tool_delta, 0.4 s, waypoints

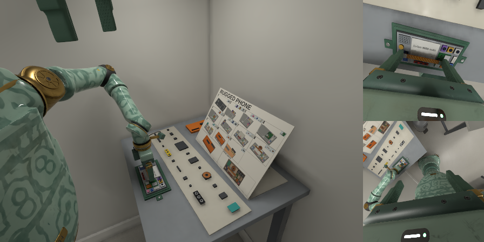R -121 6 277, 0 100 0, -5 0 -100, 110. L -187 560 584, -1 100 -1, 39 0 -92, 98. Base. Camera 603, -4 50 87, 100 8 0

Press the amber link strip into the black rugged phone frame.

R500500500 L501500512500500500490 B500500500
